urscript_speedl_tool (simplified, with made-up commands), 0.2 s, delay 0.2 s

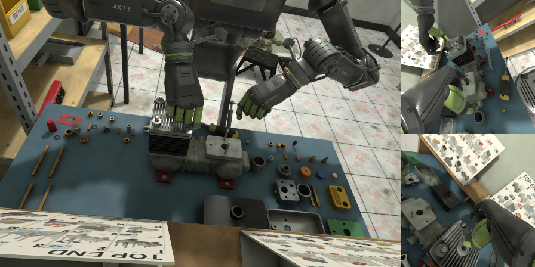R 45 440 424, 2 100 -4, 33 -4 -94, 14, tips 17 27 107, 18 67 108, 7 44 74, -10 40 66, -22 39 59. L 233 480 518, 0 100 0, 95 0 30, 39, tips 15 -10 124, 15 -84 125, 7 -43 74, -10 -40 66, -21 -39 60. Base. Camera 662, 13 74 66, 98 -18 0

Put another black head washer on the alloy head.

right: speedl(in_tool([0.000, 0.000, 0.000, 0.00, 0.00, 0.00]), a=5)
right: rq_move(218)
right: set_thumb([0.000, 0.000, 0.000])
right: set_index([0.000, 0.000, 0.000])
right: set_middle([0.000, 0.000, 0.000])
right: set_ring([0.000, 0.000, 0.000])
right: set_little([0.000, 0.000, 0.000])
left: speedl(in_tool([0.000, 0.000, 0.000, 0.00, 0.00, 0.00]), a=5)
left: rq_move(151)
left: set_thumb([0.000, 0.000, 0.000])
left: set_index([0.000, 0.000, 0.000])
left: set_middle([0.000, 0.000, 0.000])
left: set_ring([0.000, 0.000, 0.000])
left: set_little([0.000, 0.000, 0.000])
set_base([0.000, 0.000, 0.00])
